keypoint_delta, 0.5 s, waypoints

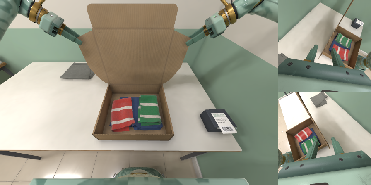R 238 169 474, -65 71 26, 36 -1 93, 45. L -284 167 479, 66 71 23, 33 0 -94, 45. Base. Head 0 49. Camera 566, 0 75 66, 100 0 0

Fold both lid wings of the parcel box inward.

R486510498506500516494500484 L512512496496500513504500487 B500500500
